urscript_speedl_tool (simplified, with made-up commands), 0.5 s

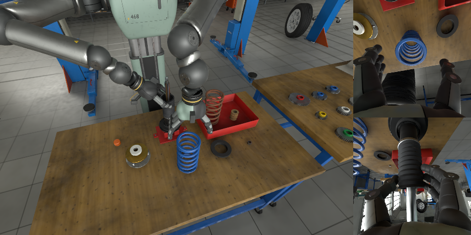R -52 463 559, 64 73 23, -34 1 94, 50, tips 0 -37 145, 23 27 147, 0 31 147, -23 26 147. L 40 453 375, 0 100 1, 100 0 1, 126, tips 0 73 145, 23 -71 147, 0 -71 147, -23 -71 147. Base. Camera 686, -1 72 70, 100 2 0

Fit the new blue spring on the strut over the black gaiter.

right: speedl(in_tool([0.000, 0.000, 0.000, 0.00, 0.00, 0.00]), a=5)
right: rq_move(183)
right: set_thumb([0.000, 0.000, 0.000])
right: set_index([0.000, 0.000, 0.000])
right: set_middle([0.000, 0.000, 0.000])
right: set_ring([0.000, 0.000, 0.000])
left: speedl(in_tool([-0.014, -0.009, 0.086, 0.07, 0.00, 0.00]), a=5)
left: rq_move(26)
left: set_thumb([0.000, -0.014, 0.004])
left: set_index([0.000, 0.012, 0.002])
left: set_middle([0.000, 0.010, 0.001])
left: set_ring([0.000, 0.010, 0.001])
set_base([0.000, 0.000, 0.000])
